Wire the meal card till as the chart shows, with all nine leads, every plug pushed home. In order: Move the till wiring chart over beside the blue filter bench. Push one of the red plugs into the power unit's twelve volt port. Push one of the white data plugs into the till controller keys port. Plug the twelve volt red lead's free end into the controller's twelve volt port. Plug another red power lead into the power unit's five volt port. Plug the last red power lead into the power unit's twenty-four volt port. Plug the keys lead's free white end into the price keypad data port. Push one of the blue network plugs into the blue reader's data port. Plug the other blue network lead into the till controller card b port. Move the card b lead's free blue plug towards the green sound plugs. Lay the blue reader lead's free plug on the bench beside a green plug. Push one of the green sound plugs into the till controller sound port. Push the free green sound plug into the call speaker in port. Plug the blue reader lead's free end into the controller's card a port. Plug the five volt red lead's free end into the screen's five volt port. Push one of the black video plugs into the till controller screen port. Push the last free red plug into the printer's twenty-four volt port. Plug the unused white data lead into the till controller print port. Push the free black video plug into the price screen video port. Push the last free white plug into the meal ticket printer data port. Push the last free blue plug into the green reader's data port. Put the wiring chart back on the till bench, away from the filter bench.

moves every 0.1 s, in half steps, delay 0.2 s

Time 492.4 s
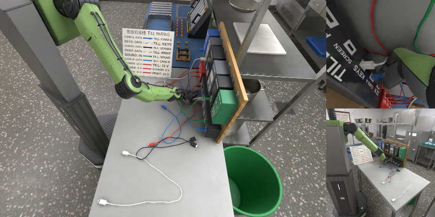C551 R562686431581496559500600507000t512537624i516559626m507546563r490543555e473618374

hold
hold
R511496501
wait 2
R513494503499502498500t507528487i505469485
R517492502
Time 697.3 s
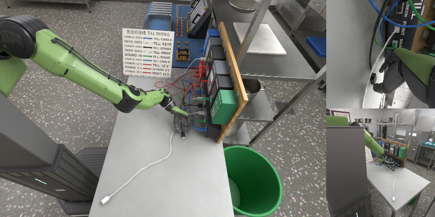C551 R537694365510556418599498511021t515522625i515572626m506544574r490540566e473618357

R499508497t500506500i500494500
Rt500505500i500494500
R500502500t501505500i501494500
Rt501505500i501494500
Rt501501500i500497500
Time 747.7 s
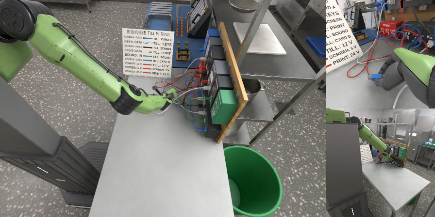C551 R512689429465574557584499554002t516535623i516560624m507545563r490543556e477605346

R498498499
hold
hold
R500490500e500492500
R500474500e500474500
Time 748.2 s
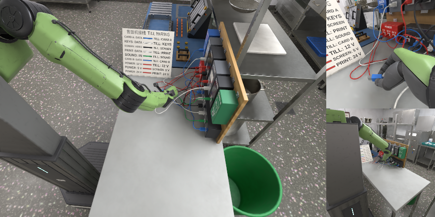C551 R512685429462574555583501555002t516535624i516560625m507545563r490543556e479601345

R498458499e502458501
R498448499e504448499
R498444499e507446498
R498448499e506448500
R499458498e498458499
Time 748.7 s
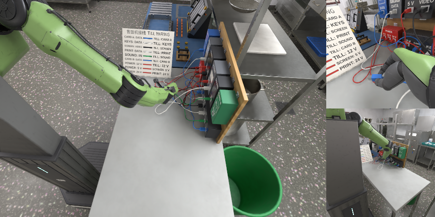C551 R512677430462574555583501555002t516535624i516560625m507545563r490543556e480593345

R499472498e492474500
hold
hold
hold
hold
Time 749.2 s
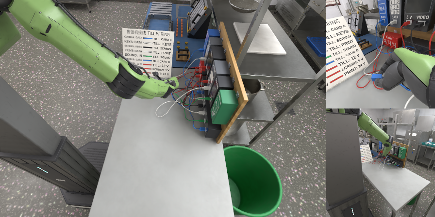C551 R512668429463574555583501555002t516535624i516560625m507545563r490543556e479584345

hold
B498500499
B489500497
B475500493
B461500488
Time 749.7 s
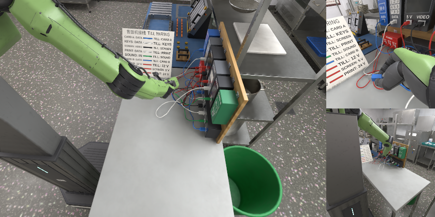C551 R512668429463575555583501555002t516535624i516560625m507545563r490543556e479584343

B450501485
B444501483
B444501484
B450501486
B460500489
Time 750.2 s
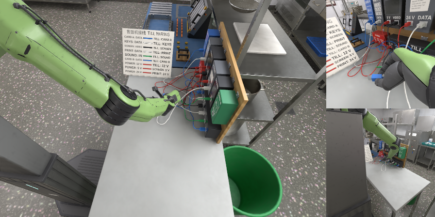C551 R513668400465574557586501551002t516535624i516560625m507545563r490543556e476584318

B473500494
B488500496
hold
hold
hold
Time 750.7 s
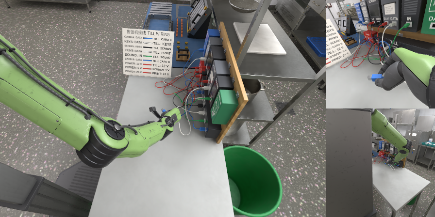C551 R513668376467574559588501548002t516535624i516560625m507545563r490543556e473584296

hold
hold
hold
hold
hold
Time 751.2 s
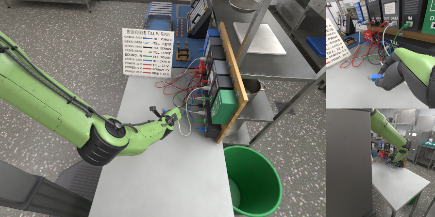C551 R513668377467574558588501548002t516535624i516560625m507545563r490543556e473584296

R502494500496494491500
R502490498491486484500
R502488498490484480500
R502488498488484479500
R502488500487484481500
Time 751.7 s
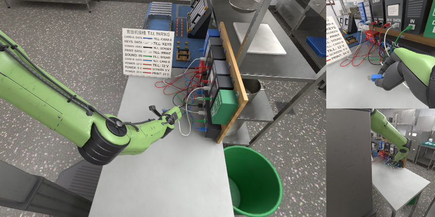C551 R513667377470579553584497554002t516535624i516560625m507545563r490543556e475581296

R502488500489482482500
R502488500489482482500
R502488500489484482500
R502490500489482482500
R500490500489482482500
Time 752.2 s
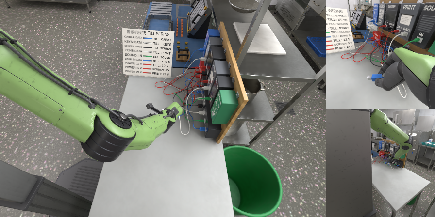C551 R514664376477589539573489567002t516535624i516560625m507545563r490543556e479575296

R500490502489482482500
R500490502489482482500
R500490500487482481500
R498490502489482482500
R498490502489482484500
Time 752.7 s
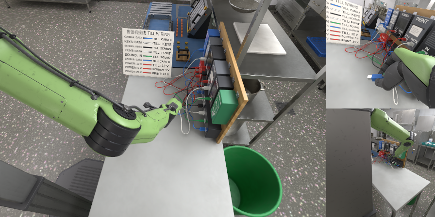C551 R515662376488596527558485580002t516535624i516560625m507545563r490543556e482569297

R500490500489482484500
R500490500489482482500
R498492502489482482500
R498492502489482482500
R498490502489482484500
